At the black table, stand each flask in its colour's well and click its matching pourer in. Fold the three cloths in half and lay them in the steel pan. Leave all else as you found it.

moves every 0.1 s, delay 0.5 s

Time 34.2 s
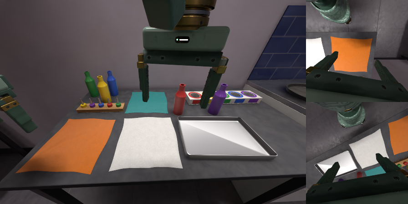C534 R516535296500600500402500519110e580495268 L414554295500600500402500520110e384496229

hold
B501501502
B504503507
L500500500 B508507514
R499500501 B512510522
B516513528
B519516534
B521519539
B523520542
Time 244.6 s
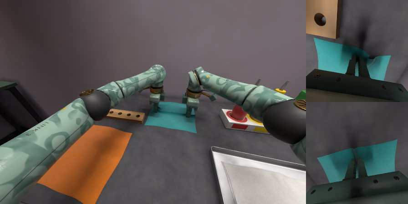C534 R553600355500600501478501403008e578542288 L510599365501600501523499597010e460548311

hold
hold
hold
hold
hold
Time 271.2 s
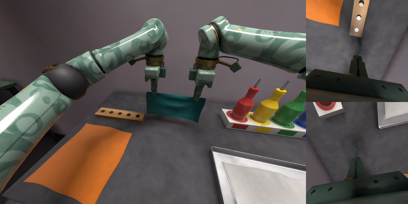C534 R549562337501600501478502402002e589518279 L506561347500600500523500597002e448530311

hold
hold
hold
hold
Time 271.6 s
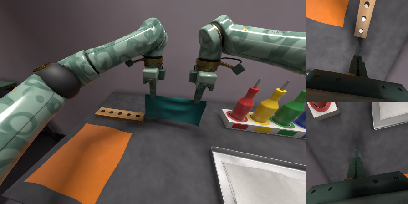C534 R548562333501600501478501402002e592518277 L505561342500600500523500597002e444529311

hold
hold
hold
hold
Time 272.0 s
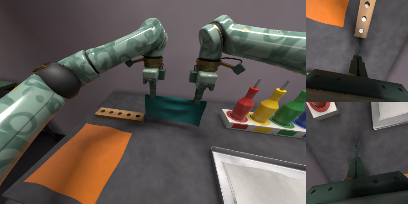C534 R548562333501600501478501402002e593518277 L505561342500600499523501597002e444529311

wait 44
B498497500
B495491500
B491484500
B486477500
B482471501
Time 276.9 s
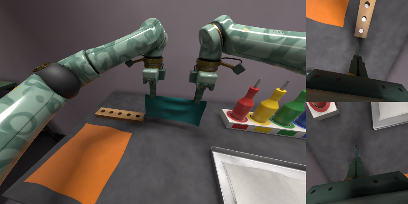C534 R548562333501600501478501402002e593518277 L505561342500600499523501597002e444529311

B479465501
B476460501
B474455501
B472452501
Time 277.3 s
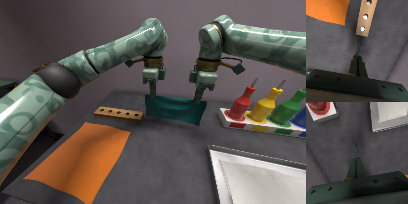C534 R548562333501600500478501402002e593518277 L505561342501600499523501597002e444529310

B470451501
B470450501
B471451501
B471452500
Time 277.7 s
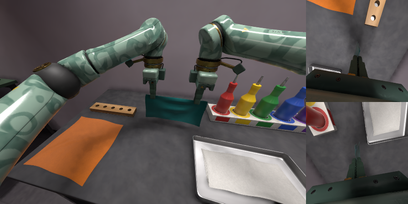C534 R548562333501600501478501402002e593518277 L505561342501600499523501597002e444529310

L499499499500500499500 B473455500
B476459501
L499500500 B478464501
B481469501
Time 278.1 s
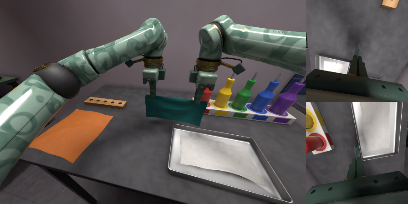C534 R548562333501600501478501402002e593518278 L505561342500600499523500597002e444529311

B486476500
B490483500
B494491500
hold
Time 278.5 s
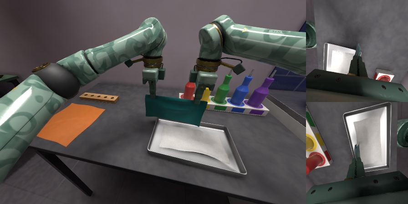C534 R548562333501600501478501402002e592518278 L505561342501600500523500597002e443530311

hold
hold
hold
hold
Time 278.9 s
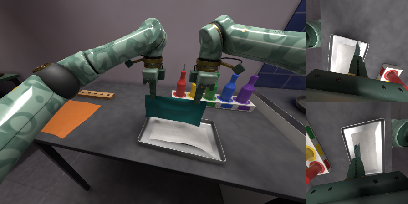C534 R548562333501600501478501402002e592518278 L505561342501600500523500597002e443530311

hold
hold
hold
hold
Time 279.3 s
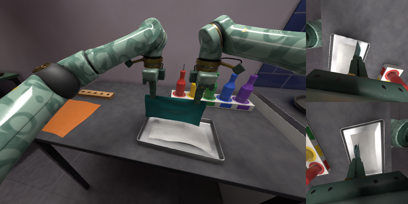C534 R548562333501600501478501402002e593518277 L505561342501600499523500597002e443530311

hold
hold
hold
hold
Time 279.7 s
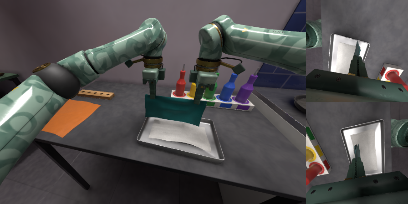C534 R548562333501600501478501402002e593518277 L505561342501600499523500597002e443530311

R501499500 L501499500
R503500500 L503500501
R506500501 L505500502
R509501503500501500500 L508500503500501500500
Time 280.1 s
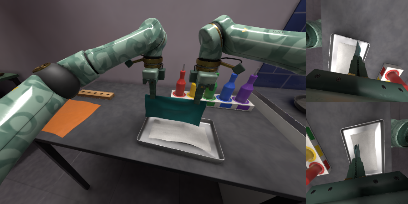C534 R548562333501600501478501402002e593518277 L505561342501600499523500597002e443530311

R511501504 L510500504
R513501504500501500500 L512501505
R514501505 L513501506501501501500
R514502505500501500500 L513501506
R513503504 L511502505501501500500
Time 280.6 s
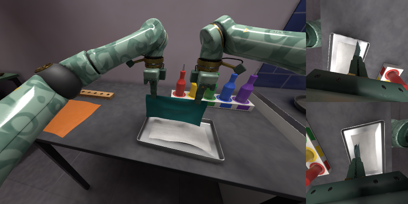C534 R549562333501600501478501402002e593518277 L506561343501600499523500597002e445530311

R511505503 L509505504
R507508502500501500500 L506508503
R505510500 L504511501
R503512498501500499500 L501512499501501500500
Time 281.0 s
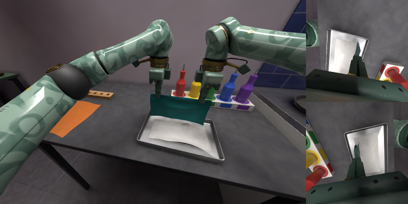C534 R553563335500600500477501403002e595518277 L511562345501600499524501597002e452530310

R500512496502500499500 L499512496502501500500
R499511494502500499500 L498511494502500500500
R499510492503500499500 L497510492503500500500
R498509490504500499500 L496509490504500499500
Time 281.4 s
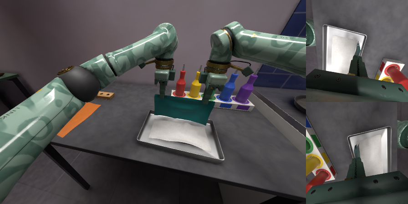C534 R559565337500600500476500403002e597520276 L516564347501600500525500597002e457532310

R497509488504500499500 L496509489504500499500
R497509488504500498500 L496509488504500499500
R498509488505500498500 L496510488504500499500
R497509487505500499500 L496511487505500499500
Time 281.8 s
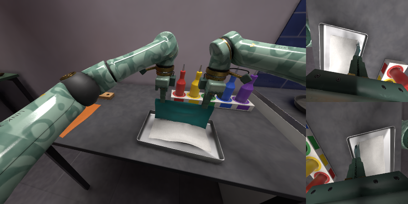C534 R559571336501600502476502403002e600523276 L516570346501600502526498597002e455536311

R497510486505500499500 L496510487505500499500
R497510487505500498500 L496510487505500499500
R497510487505500498500 L496510487505500499500e489512500
R497510487505500498500 L496511487505500499500
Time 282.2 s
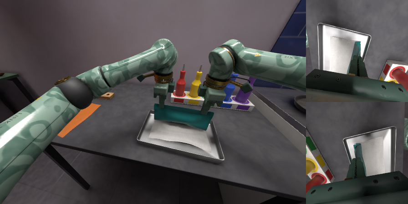C534 R558575331502600508476509403002e605526274 L515574342503600508526491596002e448539312

R498510488505500498500 L496511487505500499500
R498510488505500499500 L496510488505500499500
R497510488505501499500 L496509488505500499500
R498509488505501498500 L497509488505500499500
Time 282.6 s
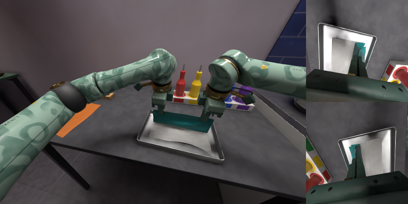C534 R557579326504599516476517404002e609529271 L514578336505599515525484595002e443543312

R498509489505500498500 L496510489505500499500
R498509489504500499500 L496510489504500499500
R498510489504500499500 L497509489504500499500
R498510489505500498500 L497509490505500499500
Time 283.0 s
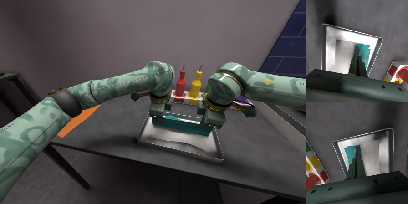C534 R555584321506597523477524406002e613531269 L512583331507597523525476594002e439548312

R498509489505500498500 L497509489505500499500
R498509489504500498500 L496509489504500499500
R498509489504500498500 L497509490504500500500
R498508491504500499500 L497508491504500500500
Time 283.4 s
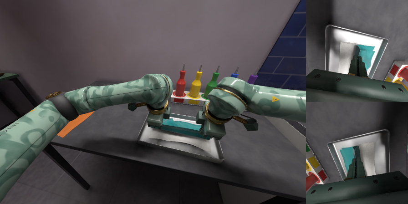C534 R554588316507595530477531408002e615534268 L511587327509595530524469592002e435551312

R499506492503500499500 L497506492503500499500
R499504494 L498504495502500499500
R499503496501501499500 L499503497
L499501498501500501500
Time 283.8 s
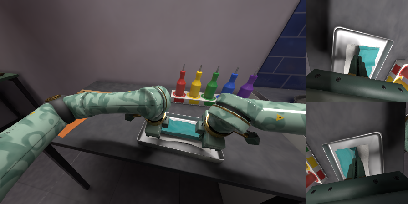C534 R553592313509593536478537410002e616536268 L510591323511593535524463590002e433553311

hold
hold
hold
hold
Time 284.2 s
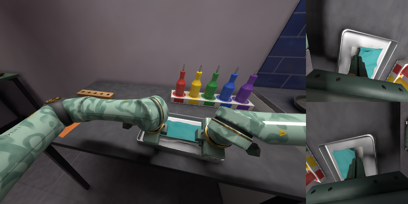C534 R552595309510591541478542412002e616537268 L509594319512591540523459588002e432555311

hold
R501499500500500500510 L500499500500499500510
R501498500500500500506 L500499500500499500506
R500498500500500500506
R499498499 L500498499500500500505
R499498499500500499505 L500497499500501500510
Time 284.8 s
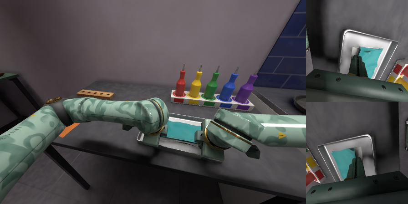C534 R552596308511591541478542412002e615537268 L509595319512591541524458588002e432555311

R500496498 L499495498
R500494497500500500504 L499494497500500500504
R499491495 L499491495
R498489494499500500506 L499489494499500500506
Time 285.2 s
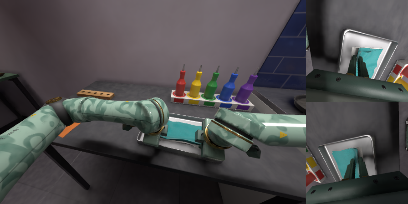C534 R552595309510591541478542412011e616537268 L509595319511591541523458588006e432555311

R497485494497499501500 L498485495497500501500
R496481496495499502505 L496482498495500501505e501486500
R493480501492500502500 L492480502493499502500e495487500
R486482506491500502504 L485481507492499502504
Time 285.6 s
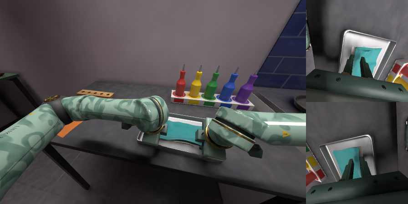C534 R552594308511591541478542412020e615536268 L509593318511591540523458588020e432553311

R476484511491500502500 L477484512491500502500
R469487516491500502500 L470488517491500502500
R463491520491499503500 L463491521491500503500
R459494523491499503504 L459494523491500503504
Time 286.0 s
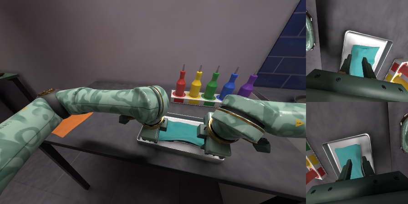C534 R551587306509593536478537410031e615533267 L507586317510593536524463590031e432548312

R458495524492500502500 L457495524492499502500
R457495524493500502500 L457495524492499502500e476503490
R458495523493500503500 L458495523492500503500
R460496523493500503503 L460495522493500503503
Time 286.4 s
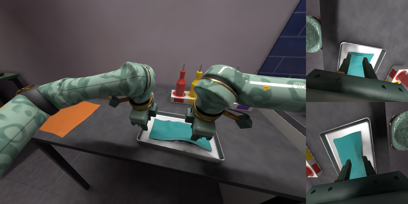C534 R540580312506597523477524406035e606529274 L497580323507597523524476594035e424544310

R465497520494500502500 L465496520494500502500
R471497516495499502500 L471496516495500502500
R480497511497500501500 L480497511496499501500
R488498507499500501500 L488497506498499501500
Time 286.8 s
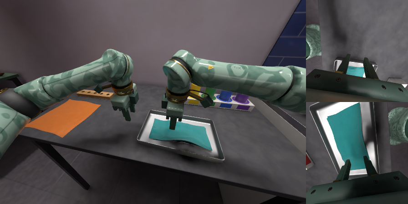C534 R522578322503599510477511403039e587528283 L479578333504599511525489596039e412544306

R494499504 L494498503
hold
L500500499500500500500
hold
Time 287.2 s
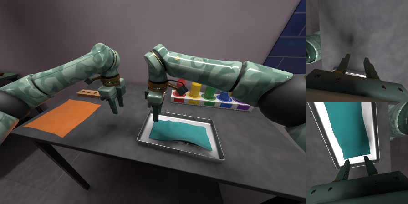C534 R509577330501600501477501403042e567528287 L466576341501600502525497597042e407543303

hold
B500504500
B500511500
B500519500
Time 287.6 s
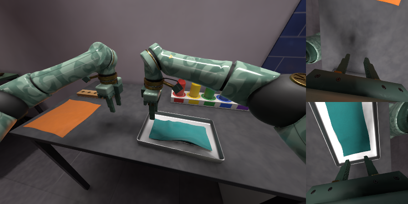C534 R506577332500600500477500403042e562528287 L462576343501600500524500597042e406542302

B500526500
B500533500
B500540501
B500546501
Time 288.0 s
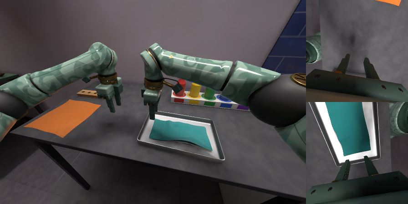C534 R506577332500600500477500403042e562528287 L462576342500600500524500597042e406543302

B500552500
B500556500
B500559501
B500561501
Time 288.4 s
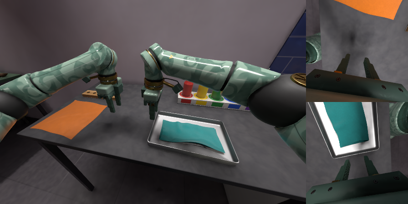C534 R506577332500600500477500403042e564528287 L462576342500600500524500597042e407543302

B500562501
B500562501
B500561500
B500560500
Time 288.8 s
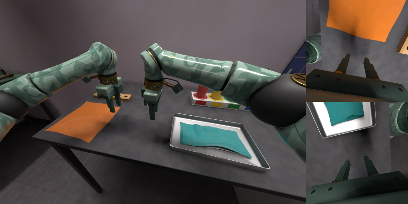C534 R506577332500600500477500403042e565528286 L462576342501600500524500597042e409543302

B500557501
B500552501
B501547500
B501542500
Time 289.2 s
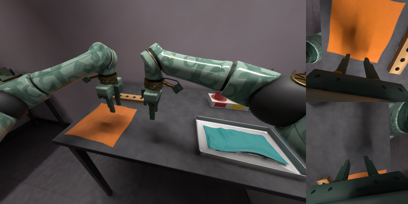C534 R506577332500600500477500403042e565528286 L462576342501600500524500597042e409543302

L501499500 B500535501
B500528501
R501499498500500500500 B500521500
B500513500
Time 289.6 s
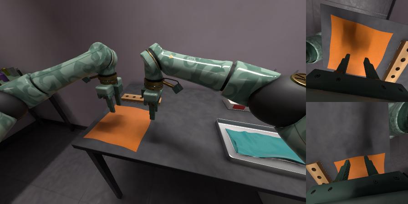C534 R506577332500600500477500403042e565528286 L462576342501600500524500597042e408543302

hold
hold
hold
R500502500 L500501500
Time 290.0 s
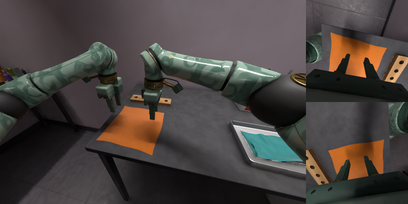C534 R506577332500600500477500403042e563528287 L463576343501600500524500597042e407543302

R499506500 L499502500
R500511500 L500504500
R501515500500501500500 L501507500
R501520500 L501510500500501500500
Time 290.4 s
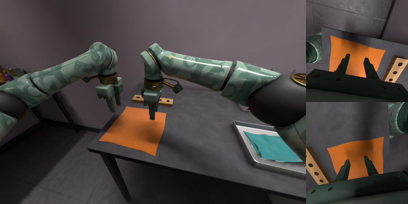C534 R506577332500600500477500403042e561528287 L462576343501600500524500597042e405543302

R501524501 L501512500500501500497
R501525501501501500500 L501512501
R501524501 L501513501500501500500
R500521501 L501513501
